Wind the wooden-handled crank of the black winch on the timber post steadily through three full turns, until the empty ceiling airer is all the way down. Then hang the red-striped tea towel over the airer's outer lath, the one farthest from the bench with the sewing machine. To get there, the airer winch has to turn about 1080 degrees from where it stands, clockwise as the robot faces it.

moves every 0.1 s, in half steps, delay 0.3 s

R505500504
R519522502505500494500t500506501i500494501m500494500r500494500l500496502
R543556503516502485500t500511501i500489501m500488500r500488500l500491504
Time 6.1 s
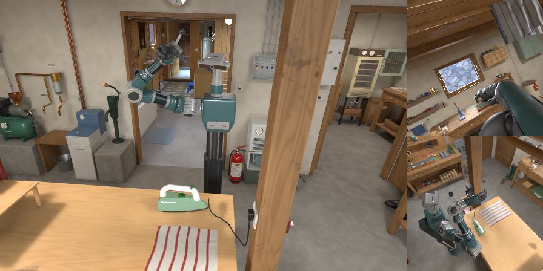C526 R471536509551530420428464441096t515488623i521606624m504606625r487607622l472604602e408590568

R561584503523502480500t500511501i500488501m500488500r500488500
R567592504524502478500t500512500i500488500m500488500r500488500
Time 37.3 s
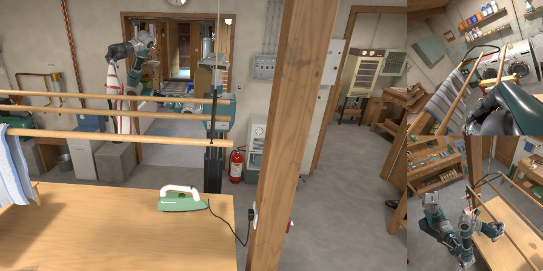C526 R401540518495544410400500506000t514540624i522548625m504549624r488547622l472549609e402592588

hold
R502496459502500501500
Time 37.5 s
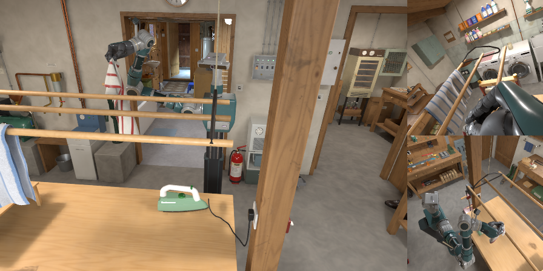C526 R401540518495544410400500506000t514540624i522548625m504549624r488547622l472549609e402592588

R499494415506500501500
R496496389509502500500
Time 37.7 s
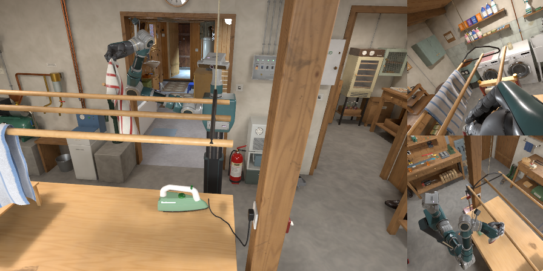C526 R400540518495544410400500506000t514540624i522548625m504549624r488547622l472549609e402592588

R497500392509502500500
R497510401509500500500
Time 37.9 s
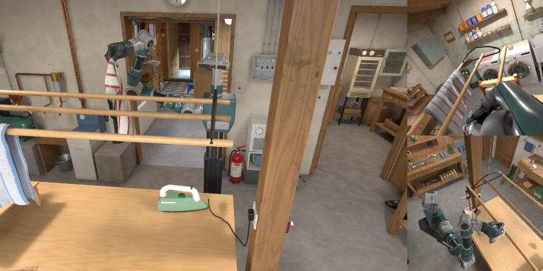C526 R400540515495544410400500506000t514540624i522548625m504549624r488547622l472549609e402591586

R497522410512500499500
R497538419516500499500
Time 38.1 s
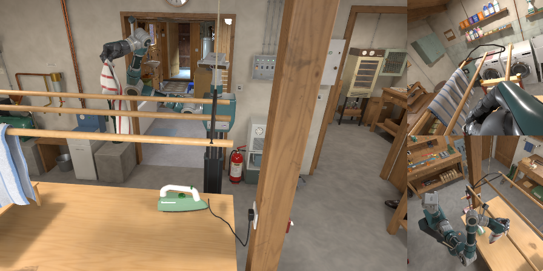C526 R400539504495547412400500506000t514540624i522548625m504549624r488547622l472549609e405588581

R498552426518500500500e517492466
R500564436521500499500
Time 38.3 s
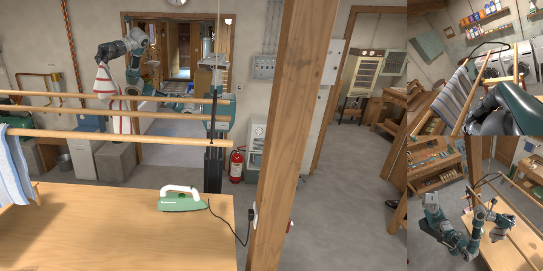C526 R399540493494551414400500506000t514540624i522548625m504550624r488547622l472549609e407585576

R501570447522500500500
R501578461527500500500
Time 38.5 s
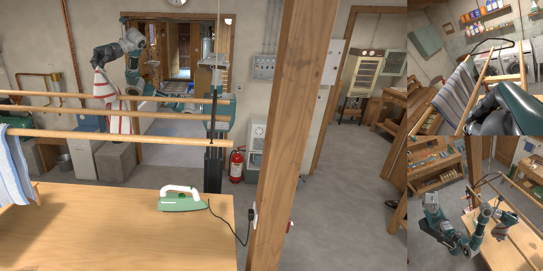C526 R398544484495555417400500506000t514540624i522548625m504550624r488547622l472549609e410583571

R501582470527500500500
R501584480530500499500
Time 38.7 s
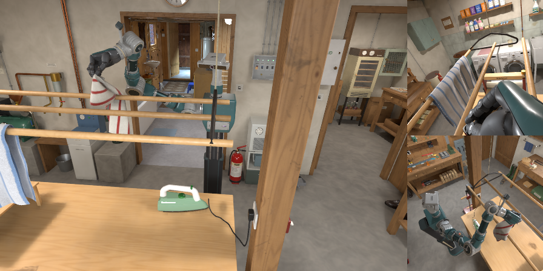C526 R398551477495561421400500506000t514540624i522548625m504550624r488547622l472549609e411583568

R501584489530500499500
R503580499530500499500
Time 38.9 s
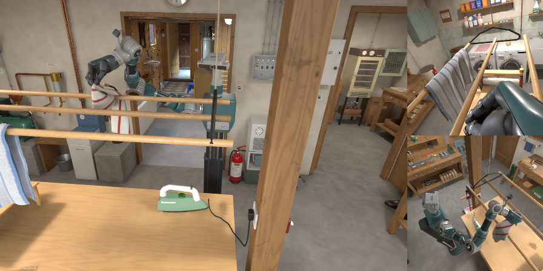C526 R397559472495568427400500506000t514540624i522548625m504550624r488547622l472549609e412584565

R505576504530500499500
R504568511530500499500
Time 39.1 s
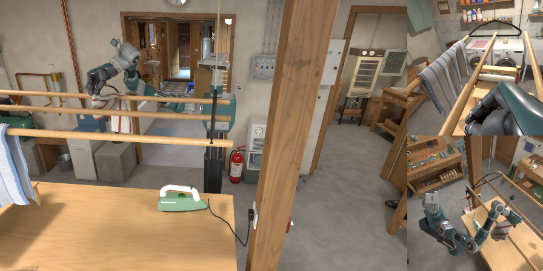C526 R397568470496575435400499506000t514540624i522548625m504550624r488547622l472549609e412585563

R505560513528500498500
R503536512519500498500
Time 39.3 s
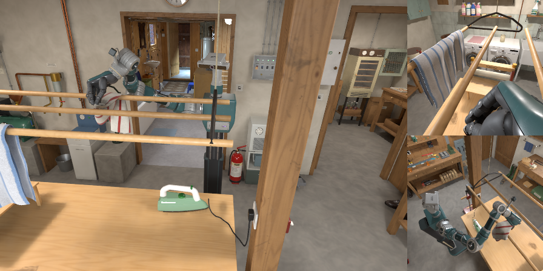C526 R397577469496582443400499506000t514540624i522549625m504550624r488547622l472549609e412587562

R503514508
hold
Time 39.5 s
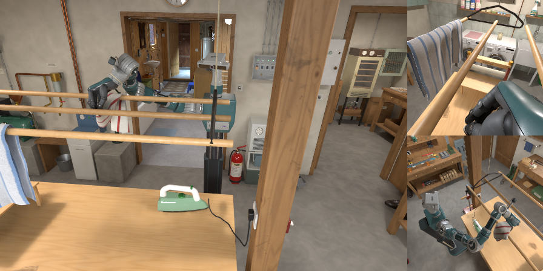C526 R397585470496587452400499506000t514540624i522549625m504550624r488547622l472549609e411589561

hold
hold
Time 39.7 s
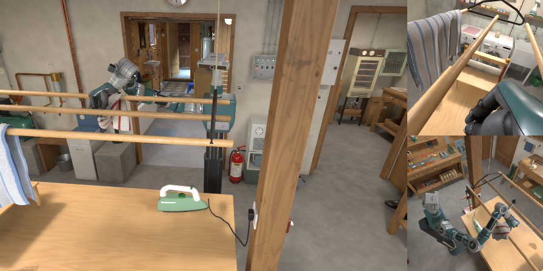C526 R397590471497591458400500506000t514540624i522549625m504550624r488547622l472549609e411589561

hold
R504496500
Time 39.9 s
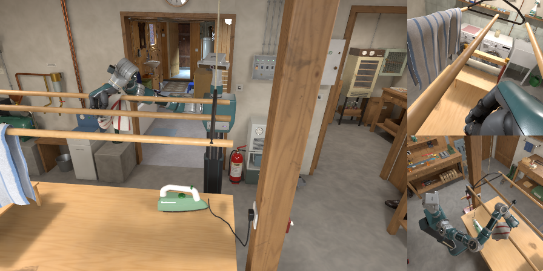C526 R397590472497591459400500506000t514540624i522549625m504550624r488547622l472549609e411589561

hold
hold
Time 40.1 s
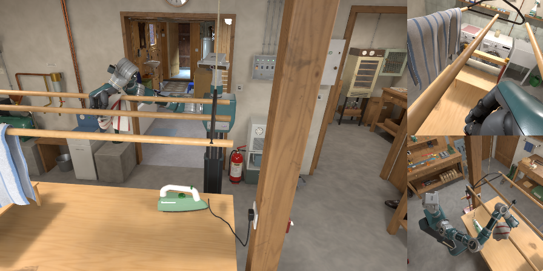C526 R397590472497591459400500506000t514540624i522549625m504550624r488547622l472549609e411589561

hold
hold
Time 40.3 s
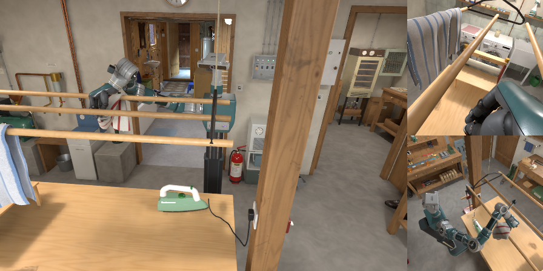C526 R397590472497591459400500506000t514540624i522549625m504550624r488547622l472549609e411589561

hold
Rt506536480i497478488m500492495l500501500
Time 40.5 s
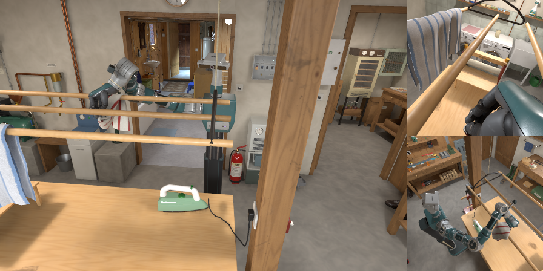C526 R397590471497591459400500506000t514540624i522549625m504550624r488547622l472549609e412589560

Rt503521490i498491495m500501498r499508501l499507501
Rt501495499i500512501m500513501r499521502l498519501
